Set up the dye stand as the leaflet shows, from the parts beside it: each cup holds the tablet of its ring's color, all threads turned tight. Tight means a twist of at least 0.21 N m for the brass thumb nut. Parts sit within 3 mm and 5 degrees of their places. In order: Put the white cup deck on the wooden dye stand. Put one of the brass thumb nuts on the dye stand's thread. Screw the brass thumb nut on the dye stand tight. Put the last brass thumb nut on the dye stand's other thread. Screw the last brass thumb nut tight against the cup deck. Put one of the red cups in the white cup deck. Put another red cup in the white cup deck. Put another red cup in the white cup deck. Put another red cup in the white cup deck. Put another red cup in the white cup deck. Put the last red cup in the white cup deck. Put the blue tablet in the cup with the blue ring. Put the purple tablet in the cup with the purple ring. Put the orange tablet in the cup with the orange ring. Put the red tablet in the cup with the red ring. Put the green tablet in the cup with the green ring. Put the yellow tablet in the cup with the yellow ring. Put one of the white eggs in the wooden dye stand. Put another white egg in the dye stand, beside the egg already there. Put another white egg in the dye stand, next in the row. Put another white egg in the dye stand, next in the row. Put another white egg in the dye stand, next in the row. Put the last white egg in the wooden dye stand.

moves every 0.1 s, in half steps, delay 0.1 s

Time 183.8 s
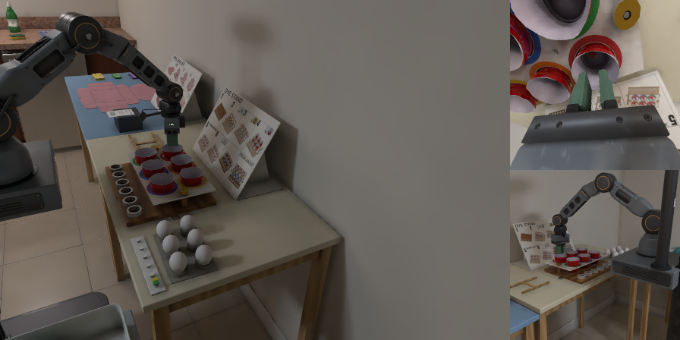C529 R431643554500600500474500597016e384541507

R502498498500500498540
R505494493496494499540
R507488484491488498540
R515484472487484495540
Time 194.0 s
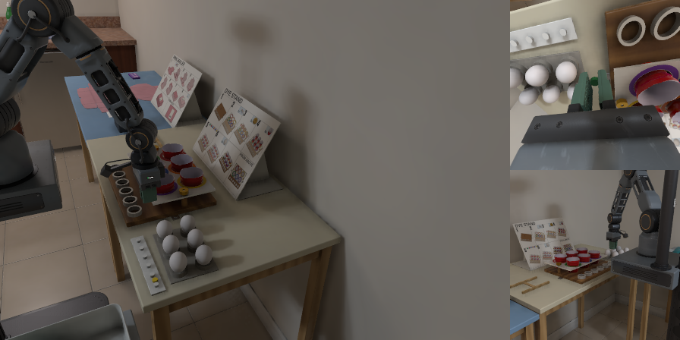C529 R431644471501600500450501587013e385522466

R470486600
R470486600
R470488600
R468490601
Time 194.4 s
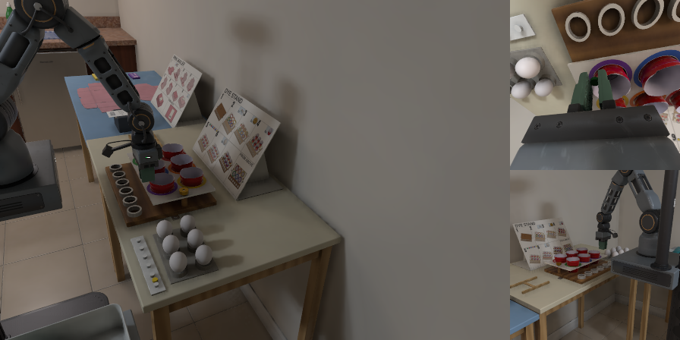C529 R425641493501600500450501587013e380520476

R469492603
R469494603
R471496602
R470498600
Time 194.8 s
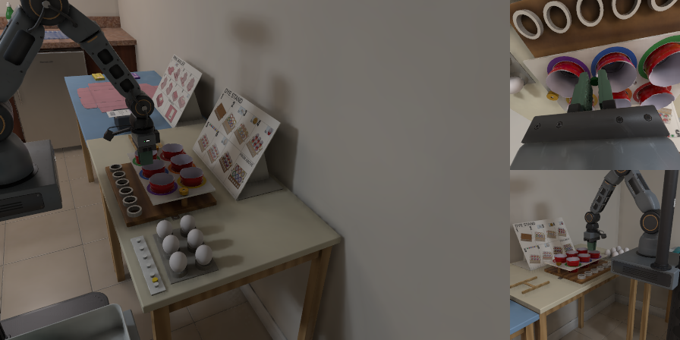C529 R418639515501600500450501587013e376521486

R469500603
R470508600
R471516596
R478522572
